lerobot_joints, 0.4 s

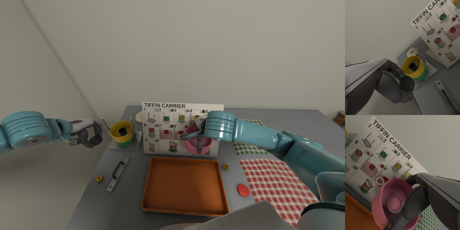R joints 45 44 -52 141 26 -114 81, 391 -204 210, 0 0 -100, 95 -31 0, 96, tips 16 -24 117, 22 110 121, 4 109 125. L joints 94 60 -100 119 54 -56 55, 489 224 218, 0 -1 -100, -96 27 0, 45, tips 15 -16 124, 21 -77 126, 4 -77 125. Torso joints 350. Base. Head -15 44. Camera 133 -21 630, 69 -19 -70, -26 -97 0
{"right_j1.pos": 45.1, "right_j2.pos": 44.5, "right_j3.pos": -52.2, "right_j4.pos": 141.0, "right_j5.pos": 25.5, "right_j6.pos": -113.7, "right_j7.pos": 80.7, "right_grip.pos": 100, "right_thumb_x.pos": 16.0, "right_thumb_y.pos": -24.0, "right_thumb_z.pos": 117.1, "right_index_x.pos": 21.5, "right_index_y.pos": 110.2, "right_index_z.pos": 120.7, "right_middle_x.pos": 4.5, "right_middle_y.pos": 108.9, "right_middle_z.pos": 124.7, "left_j1.pos": 94.4, "left_j2.pos": 60.3, "left_j3.pos": -100.2, "left_j4.pos": 119.0, "left_j5.pos": 54.2, "left_j6.pos": -55.7, "left_j7.pos": 55.3, "left_grip.pos": 47, "left_thumb_x.pos": 14.9, "left_thumb_y.pos": -16.4, "left_thumb_z.pos": 124.2, "left_index_x.pos": 21.0, "left_index_y.pos": -76.7, "left_index_z.pos": 125.7, "left_middle_x.pos": 4.0, "left_middle_y.pos": -76.6, "left_middle_z.pos": 125.3, "t1.pos": 350.2, "forward.pos": 0.0, "left.pos": 0.0, "turn_left.pos": 0.0, "pan.pos": -15.0, "tilt.pos": 44.0}

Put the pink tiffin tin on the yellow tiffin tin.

{"right_j1.pos": 45.1, "right_j2.pos": 44.5, "right_j3.pos": -52.1, "right_j4.pos": 141.2, "right_j5.pos": 25.6, "right_j6.pos": -113.7, "right_j7.pos": 80.7, "right_grip.pos": 100, "right_thumb_x.pos": 13.0, "right_thumb_y.pos": -8.0, "right_thumb_z.pos": 122.1, "right_index_x.pos": 19.5, "right_index_y.pos": 87.8, "right_index_z.pos": 125.7, "right_middle_x.pos": 5.8, "right_middle_y.pos": 92.2, "right_middle_z.pos": 126.5, "left_j1.pos": 94.4, "left_j2.pos": 60.3, "left_j3.pos": -100.2, "left_j4.pos": 119.1, "left_j5.pos": 54.2, "left_j6.pos": -55.8, "left_j7.pos": 55.4, "left_grip.pos": 32, "left_thumb_x.pos": 15.0, "left_thumb_y.pos": -23.1, "left_thumb_z.pos": 123.4, "left_index_x.pos": 20.6, "left_index_y.pos": -72.4, "left_index_z.pos": 125.3, "left_middle_x.pos": 4.1, "left_middle_y.pos": -73.8, "left_middle_z.pos": 124.4, "t1.pos": 350.3, "forward.pos": 26.1, "left.pos": 87.1, "turn_left.pos": -0.3, "pan.pos": -14.9, "tilt.pos": 44.0}
